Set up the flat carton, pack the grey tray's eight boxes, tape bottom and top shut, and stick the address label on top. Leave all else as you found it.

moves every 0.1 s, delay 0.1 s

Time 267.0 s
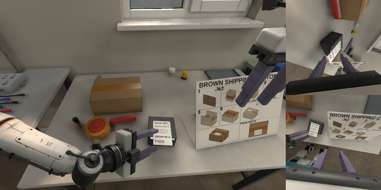C543 R570559304500600499600500510050e624511256 L515618311568550554504424564058e403549287 E500543

L506505505e507501504
L503502502e503500502
Le501501500
hold
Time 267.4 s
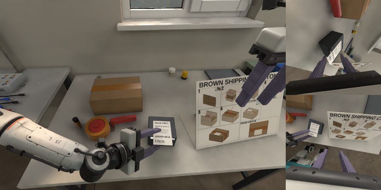C543 R570559304500600499600500510050e624511256 L516618312568550554505424564058e405549288 E500543

L500501500500500500460
L500501500500500500460
L500500500500500500460
hold
L500500500500500500460
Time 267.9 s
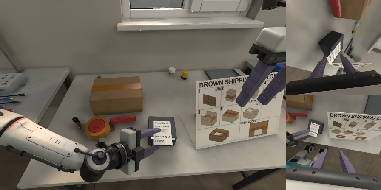C543 R570559304500600499600500510050e624511256 L516619311568550553505424565028e405550288 E500543

L500499506501499500472
L501501503
hold
hold
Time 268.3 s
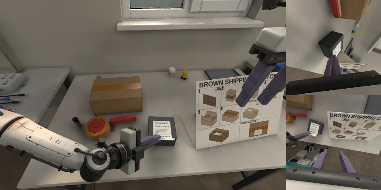C543 R570559304500600499600500510050e624511256 L516619313567550555504424564000e405549288 E500543

hold
hold
L500498499
L500495500
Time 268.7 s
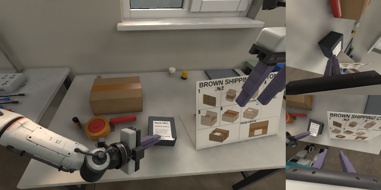C543 R570559304500600499600500510050e624511256 L516619313567550555504423564000e405549288 E500543

L500490502
L500486504e499486502
L500483506e499484502
L500481507e498481502
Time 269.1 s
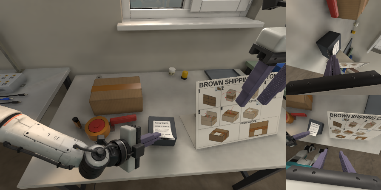C543 R570559304500600499600500510050e624511256 L516613314567550554505424565000e405544288 E500543

L500479508e498481501
L501477507e499479501
Re500500500 L501472504e498475500
L500468502e499470499
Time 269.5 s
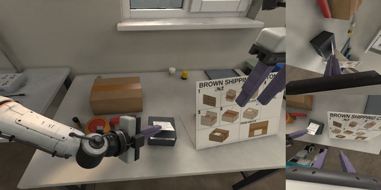C543 R570559304500600499600500510050e624511256 L516602317568550554505424565000e404534289 E500543

L497466508500496499500e499470498
L494469515499491499500
L488476531498483499500
L483483545497476499500
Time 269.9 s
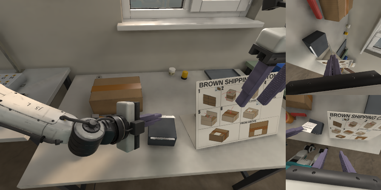C543 R570559304500600499600500510050e624511256 L514590322562550560497424565000e405523288 E500543

L479487551497472499500e518489507
L477488550498471499500e522489508
L475487547499470499500e527494509
L475486543499469500500e528494509
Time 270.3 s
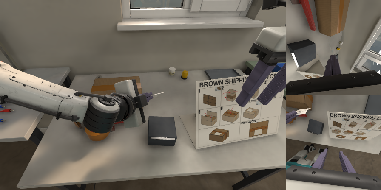C543 R570559304500600499600500510050e624511256 L503583346529552580465428559000e414519291 E500543

L474488538499469500500e530494508
L474489534499470501500
L472491529499470501500
L470496523499470500500
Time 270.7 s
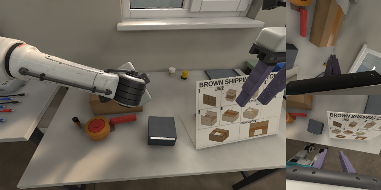C543 R570559304500600499600500510050e624511256 L492578362490554584442428539000e428518295 E500543

L467501518499470499500
L464506513499470498500
L462509508500471497500e517511503
L462512503501473497500e512511502
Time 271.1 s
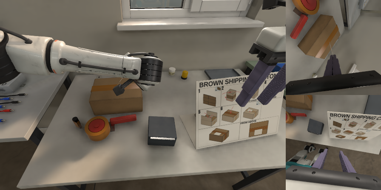C543 R570559304500600499600500510050e624511256 L478580367460556572430431515000e437523296 E500543

L469510501501479497500e508510502
L479507499500486498500
L489503499500493499500
hold
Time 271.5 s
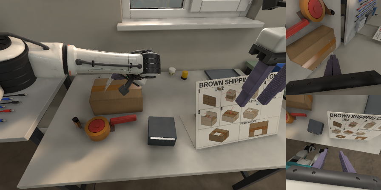C543 R570559304500600499600500510050e624511256 L466584368443557559426433493000e439527297 E500543

hold
hold
L500506501
L501513500
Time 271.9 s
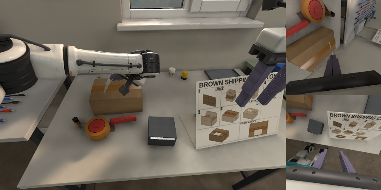C543 R570559304500600499600500510050e624511256 L466584368443557559426433493000e439527297 E500543

L502518500
L504521500
L507520501
L510518501
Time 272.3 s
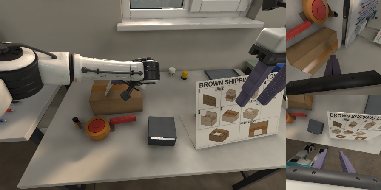C543 R570559304500600499600500510050e624511256 L468593368443557559426433493000e442533297 E500543

L511517501
L511517501
L510516501
L508516501
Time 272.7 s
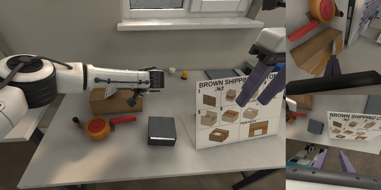C543 R570559304500600499600500510050e624511256 L472601368443557559426433493000e448538297 E500543

L506515501
L504514500e508506499
L503511500
L501507500500500500512
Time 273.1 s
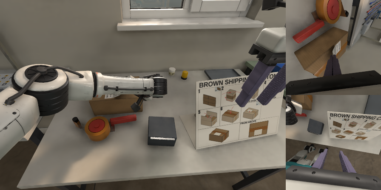C543 R570559304500600499600500510050e624511256 L474606369443557559426433493000e451541296 E500543

hold
L500501500
hold
hold
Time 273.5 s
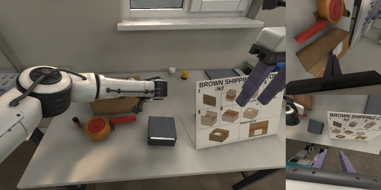C543 R570559304500600499600500510050e624511256 L475607369443557559426433493012e451542296 E500543

hold
L501500500
L504499499
L508498499
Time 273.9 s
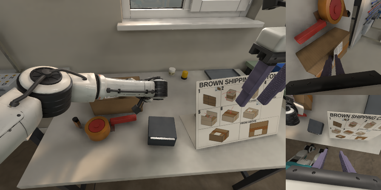C543 R570559304500600499600500510050e624511256 L476607368443557559426433493012e452542296 E500543

L513497498
L516496497
L518496498499500498500
L517496500498499495500
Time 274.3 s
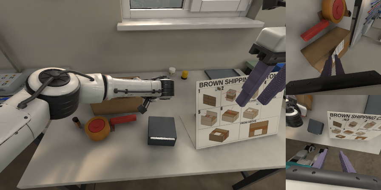C543 R570559304500600499600500510050e624511256 L482606368443558558425434493012e457542295 E500543

L508497503494497487500
L497497506489495479500
L489496508487494474500
L489495509486494472500e461489504
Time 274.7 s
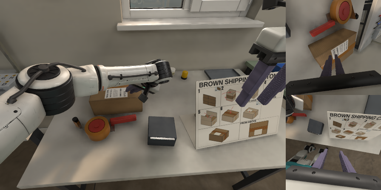C543 R570559304500600499600500510050e624511256 L482604370463583542408461495012e449539296 E500543

L489494509486494471500e466492503
L490493508486494472500
L492496506488495478500
L495497505492496484500
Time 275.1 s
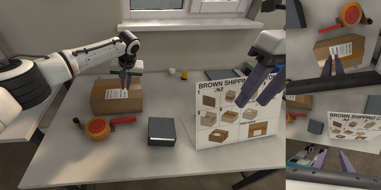C543 R570560304500600499600500510050e625512256 L478603373492597524401493492012e438538297 E500543

L498498502496498492500
hold
L500500500
hold
L500502501
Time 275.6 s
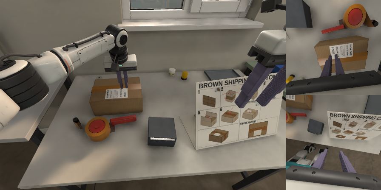C543 R570560304500600499600500510050e624512256 L477602374498598520400500491012e437538297 E500543

L500512500
L499522500500499500500
L499524500
L500520500
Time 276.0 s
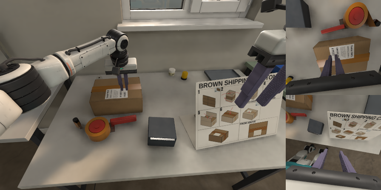C543 R570560304500600499600500510050e624511256 L477610374498598520401500490012e438542297 E500543

L501513500
hold
L500501500
L498496499
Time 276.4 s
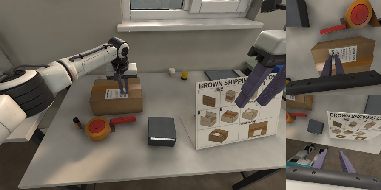C543 R570560304500600499600500510050e624512256 L477612374498598521401500490012e438544297 E500543

L487493498
L477492498
L477500498
L485508498
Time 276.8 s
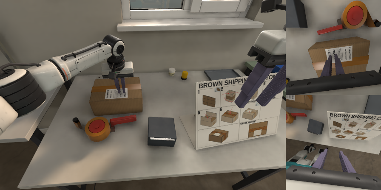C543 R570560304500600499600500510050e625512256 L470610373498598521401500490012e430543296 E500543

L493510499
L498507500
L499503500
L498500500
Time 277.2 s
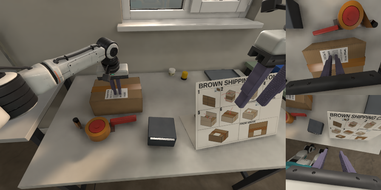C543 R570560304500600500600500510050e624512256 L468612373498598521401500490012e428545296 E500543

L491495499
L483491498e484494498
L479495498e480494496
L479503498
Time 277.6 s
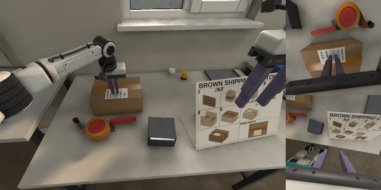C543 R570560304500600499600500510050e625512256 L463610372498598521401500490012e423543295 E500543

L487509499
L496511500
L500507500
hold
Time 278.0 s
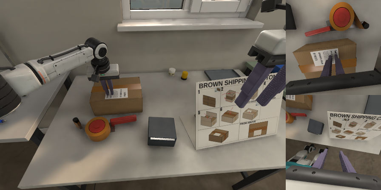C543 R570560304500600500600500510050e624512256 L458612372498598521401500490012e420544295 E500543

hold
L500501500
L499494499
L497480498
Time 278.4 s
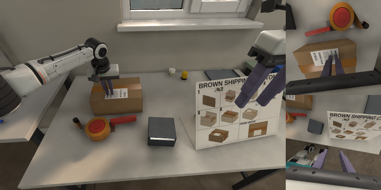C543 R570560304500600499600500510050e624511256 L458610371498598520401500490012e420544294 E500543

L494466496500501500508
L484463490500502500500
L473466484499503500524
L461474477498505501500
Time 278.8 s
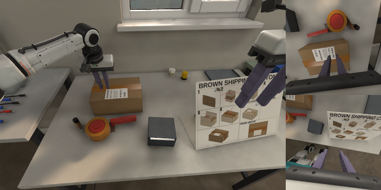C543 R570560304500600499600500510050e624511256 L449595366499598520400500494036e411538291 E500543

L455481472498507501516e455490478
L451485469498508501500
L450485468497508501516
L450485469497508501500
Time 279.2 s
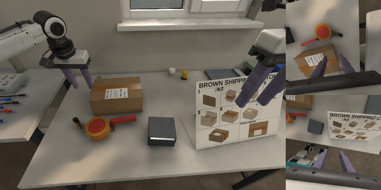C543 R570560304500600499600500510050e624511256 L430588355499598518400498504069e391534280 E500543

L450485469497508501515
L451485469497508501500
L455485471497507501505
L465489478497506501500
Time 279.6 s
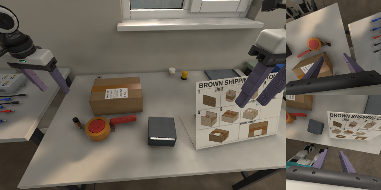C543 R570560304500600499600500510050e625511256 L407581341500599515401497517090e377533266 E500543

L477493486498504501500
L488497493
hold
hold
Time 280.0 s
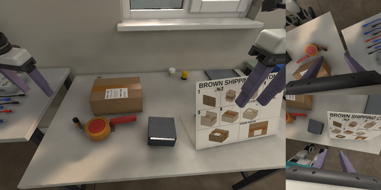C543 R570560304500600499600500510050e624511256 L403580338500599514402497519090e374533262 E500543

hold
hold
hold
hold
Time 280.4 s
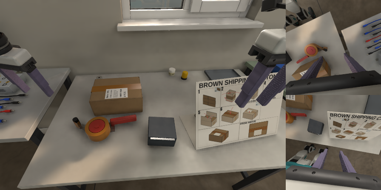C543 R570560304500600499600500510050e624511256 L403580338499599514402497519090e375533262 E500543

hold
hold
hold
hold
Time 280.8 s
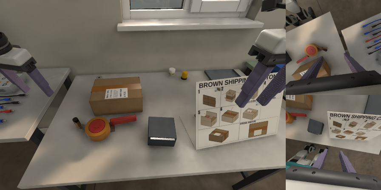C543 R570560304500600499600500510050e624511256 L403580338499599514402497519090e375533262 E500543

done
